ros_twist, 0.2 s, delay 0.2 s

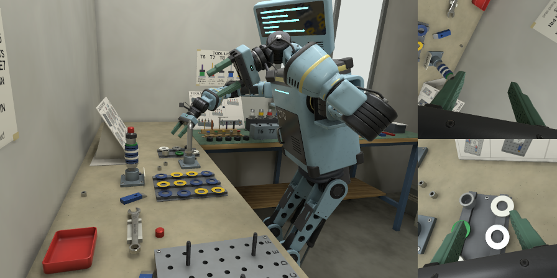R 604 -230 103, 62 35 -70, 49 -87 0, 66. L 498 399 413, 85 2 -52, 47 38 80, 66. Base. Camera 619 1209 463, -13 -96 -26, -99 12 4

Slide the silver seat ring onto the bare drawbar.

right_twist: {linear: {x: 0.000, y: 0.000, z: 0.000}, angular: {x: 0.00, y: 0.00, z: 0.00}}
right_gripper: {position: 0.066}
left_twist: {linear: {x: 0.090, y: -0.192, z: -0.190}, angular: {x: 1.11, y: 0.13, z: -0.89}}
left_gripper: {position: 0.066}
cmd_vel: {linear: {x: 0.000, y: 0.000}, angular: {z: 0.00}}
